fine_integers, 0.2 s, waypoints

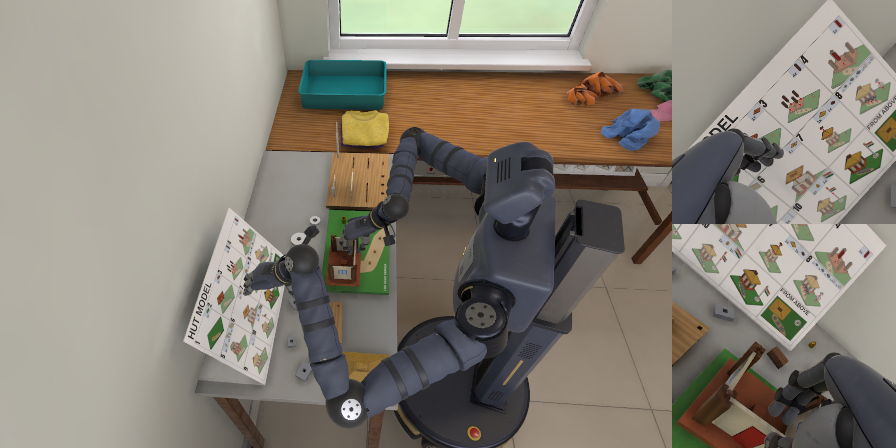R 445 -34 111, 6 0 -100, 95 29 5, 13, tips 15 33 125, 24 61 125, 7 61 126, -10 41 65, -22 40 58. L 574 243 243, 0 0 -100, -100 0 0, 96, tips 15 12 123, 21 -106 124, 4 -106 125, -13 -107 122, -28 -104 102. Base. Camera 201 717 1187, 24 -59 -77, -94 -33 -4
44533,-3376,11131,18384,24903,514,1307,1488,3295,12455,2401,6090,12520,655,6114,12552,-1019,4052,6486,-2184,3964,5757,57423,24270,24298,22208,-22203,2,9600,1511,1200,12309,2107,-10566,12423,402,-10620,12530,-1250,-10690,12154,-2810,-10438,10221,0,0,0

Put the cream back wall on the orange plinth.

45596,-6283,12753,18453,24963,503,1944,1487,2895,12455,2401,6390,12520,654,6414,12551,-1021,4053,6595,-2085,3962,5937,57394,24246,24319,22211,-22206,0,9600,1511,1200,12309,2107,-10566,12423,401,-10620,12530,-1250,-10690,12154,-2810,-10438,10221,17,-2,-9
